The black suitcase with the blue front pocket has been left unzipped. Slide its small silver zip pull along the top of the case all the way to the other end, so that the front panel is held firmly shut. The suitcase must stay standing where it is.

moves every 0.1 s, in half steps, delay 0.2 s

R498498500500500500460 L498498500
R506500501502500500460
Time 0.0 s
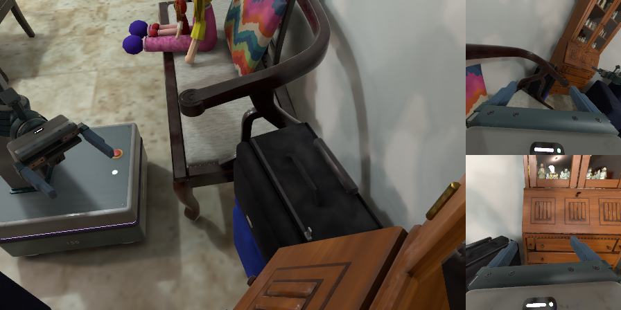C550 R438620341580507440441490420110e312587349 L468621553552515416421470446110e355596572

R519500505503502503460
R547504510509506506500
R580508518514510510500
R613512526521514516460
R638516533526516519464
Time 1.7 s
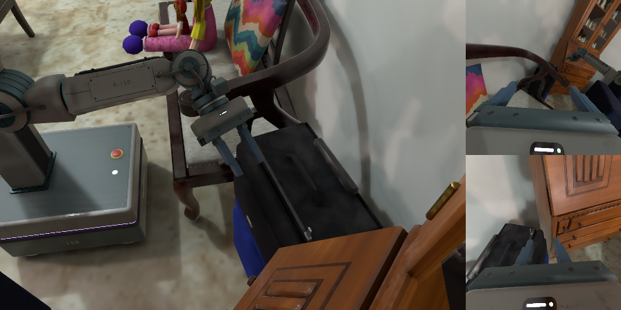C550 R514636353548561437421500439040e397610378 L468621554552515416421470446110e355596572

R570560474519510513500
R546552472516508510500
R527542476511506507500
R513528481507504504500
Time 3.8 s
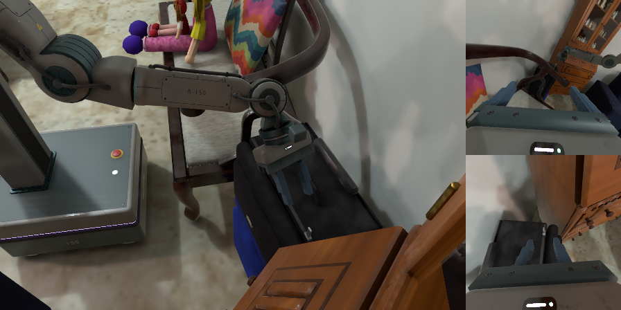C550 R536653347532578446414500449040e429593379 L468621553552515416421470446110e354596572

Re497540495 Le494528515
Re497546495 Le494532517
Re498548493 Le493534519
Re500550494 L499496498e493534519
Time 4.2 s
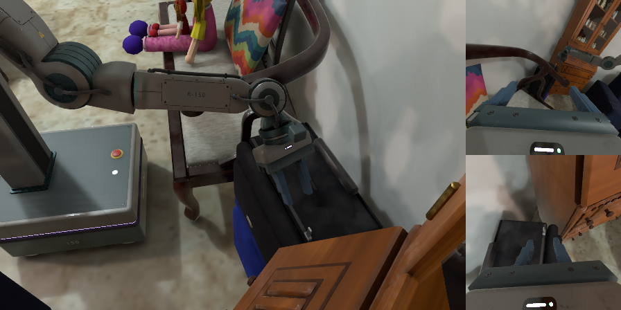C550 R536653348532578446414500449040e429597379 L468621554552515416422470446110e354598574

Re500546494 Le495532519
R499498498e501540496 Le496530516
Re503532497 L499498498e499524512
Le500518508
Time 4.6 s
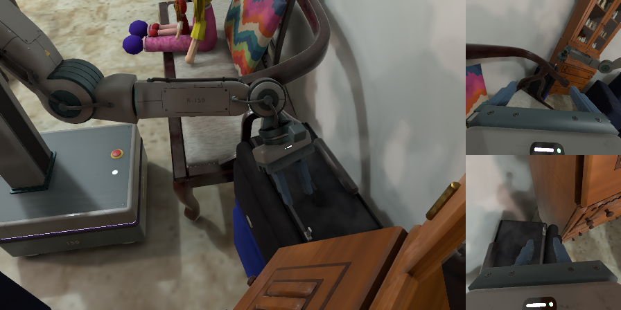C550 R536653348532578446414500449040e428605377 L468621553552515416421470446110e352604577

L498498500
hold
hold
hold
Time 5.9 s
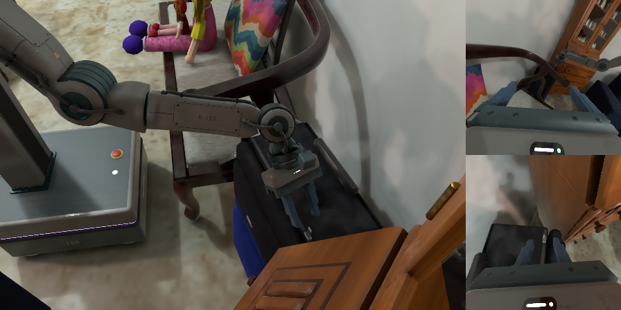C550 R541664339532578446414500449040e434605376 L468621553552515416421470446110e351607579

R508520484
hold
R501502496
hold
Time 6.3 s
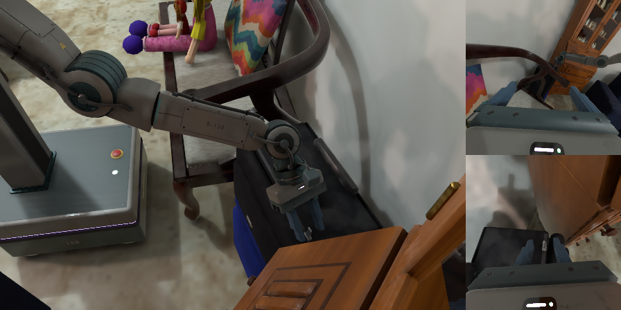C550 R543670336532578446414500449040e439599375 L468621553552515416421470446110e351607579

hold
hold
R498498500500500500460
hold
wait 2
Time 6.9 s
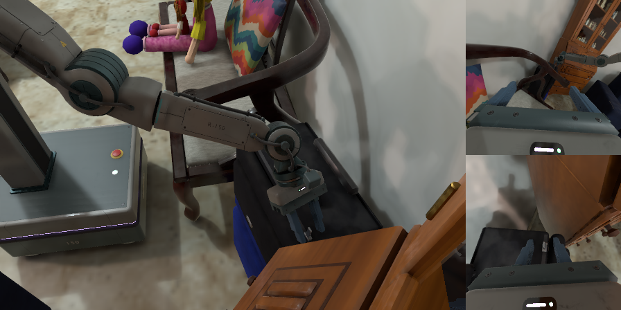C550 R543670335532578446414500449039e440598375 L468621553552515416421470446110e351607579

hold
hold
R499496506
R494496515502498500500
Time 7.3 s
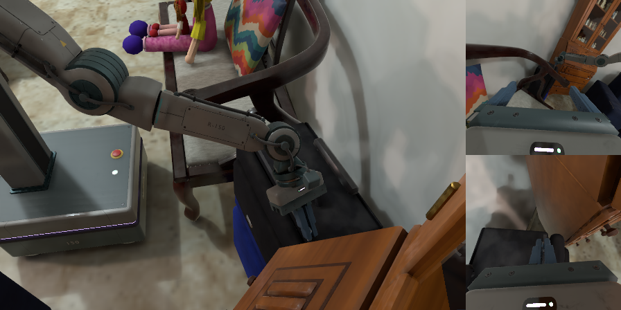C550 R543670335532578446414500450004e441598375 L468621553552515416421470446110e351607579

R487496534505498503500
R477496558509496504500
R469496581515496508500
R460498601520496511500
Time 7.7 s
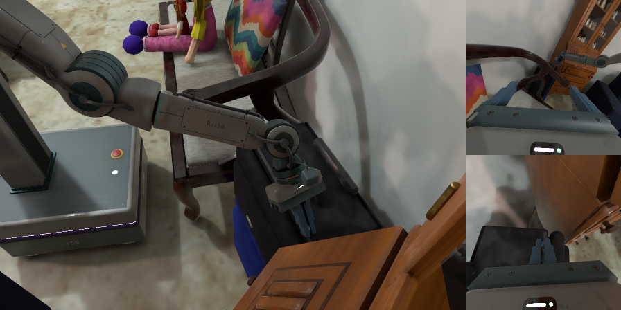C550 R542671338531578446413500451004e439599376 L468621553552515416421470446110e351607579

R455498614522496512500
R453498620523496514500
R453498622523496514500
R453498622523496514500
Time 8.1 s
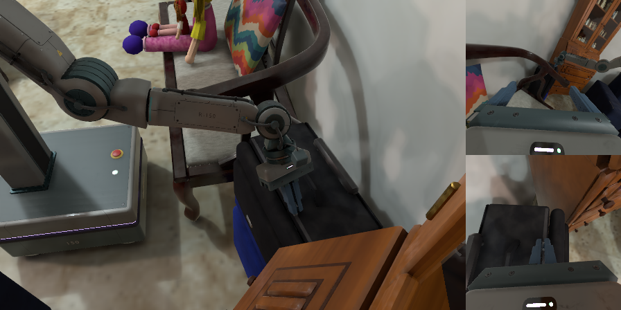C550 R536671353527584453413500450004e433606380 L468621553552515416421470446110e351607579

R453498622523496514500
R453498622523496514500
R450498624523496514500
R450498624523496514500
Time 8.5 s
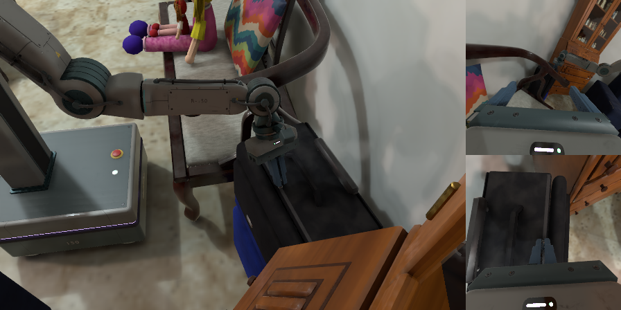C550 R529671372522590462413500450004e428611387 L468621553552515416421470446110e351607579

R454498618523496514500
R459498607521496514500
R464498592520496511500
R471498575516496508500
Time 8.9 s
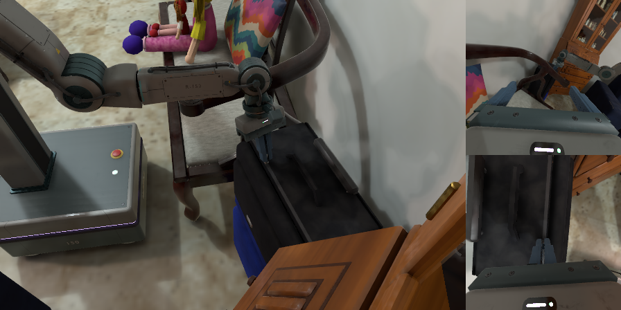C550 R522671391516595472413500450004e423614395 L468621554552515416421470446110e351607579

R477498558513496507500
R483498541
R489498526
hold
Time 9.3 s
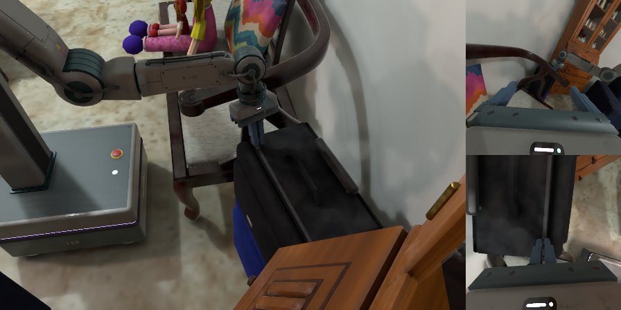C550 R518671401512597479413500450004e421615401 L468621554552515416421470446110e351607579

hold
hold
R499498504504496501540
R499498504504496501540
R499498504504496501540
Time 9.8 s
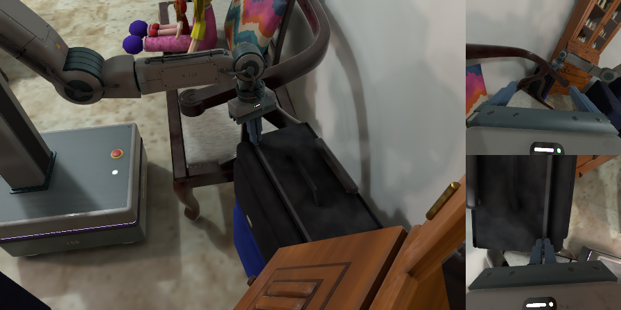C550 R517671404511597480413500450004e421616402 L468621553552515416421470446110e351607579

R498498501502498500540
R499498498500500500521
R499498498500500500500
hold
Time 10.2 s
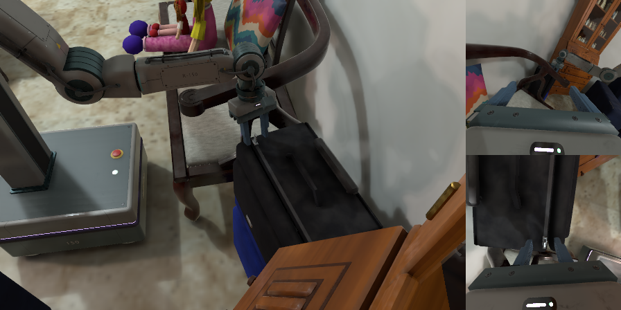C550 R517671405511598481414500449046e421616402 L468621554552515416421470446110e351607579

hold
R498490500
R498480500
R496456501
R495428503
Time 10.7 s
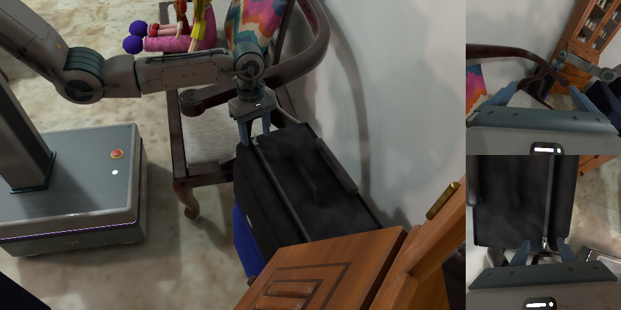C550 R517671405511598481414500449055e421616402 L468621554552515416421470446110e351607579

R492404508
R490392514
R485390519
R483390525
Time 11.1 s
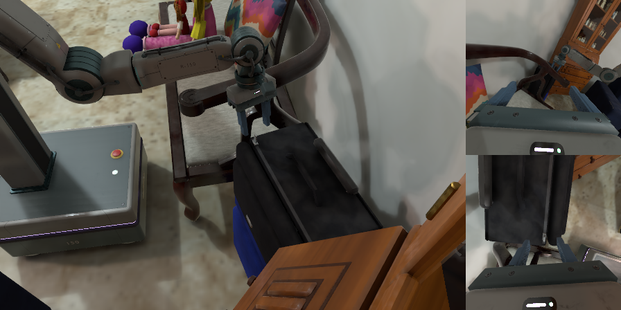C550 R516659406512598481414500449055e421616403 L468621554552515416421470446110e351607579

R482402524
R484424521
R488452514
hold
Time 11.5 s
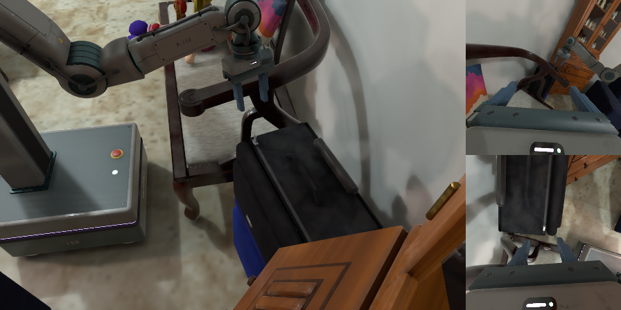C550 R514644409512598481414500449055e421615407 L468621554552515416421470446110e351607579

R498490501
hold
hold
hold
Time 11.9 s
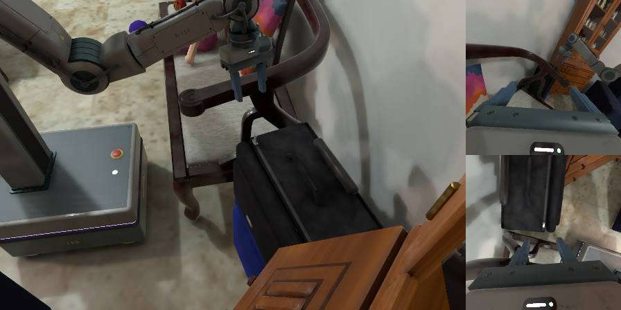C550 R513638411511598481414500449055e422614409 L468621554552515416421470446110e351607579

hold
hold
hold
hold
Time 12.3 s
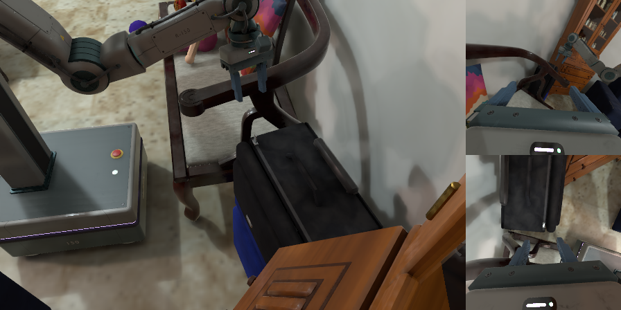C550 R513638411511598481414500449055e422614409 L468621554552515416421470446110e351607579

hold
hold
hold
hold
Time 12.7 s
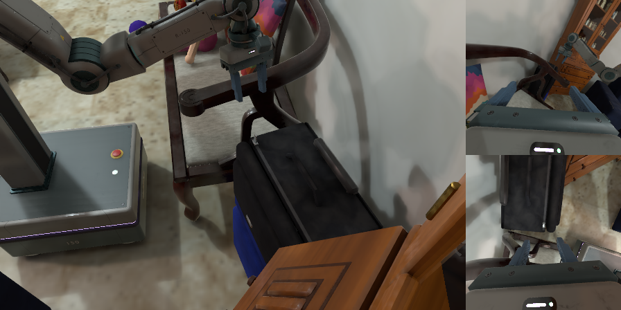C550 R513638411511598481414500449055e422614409 L468621554552515416421470446110e351607579

done
